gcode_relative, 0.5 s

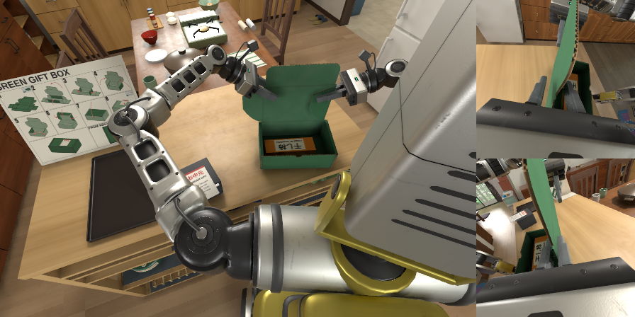R 542 -48 187, -7 94 -34, 100 7 0, 9. L 536 104 208, 6 -82 -58, -100 -7 0, 35. Base. Camera -43 149 662, 58 8 -81, 7 -100 -5

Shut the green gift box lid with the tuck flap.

T1 G91 G1 X0.0 Y0.0 Z0.0 A0.0 B0.0 C0.0 S0.0
T2 G91 G1 X-2.4 Y25.2 Z2.3 A1.5 B0.0 C0.1 S40.5
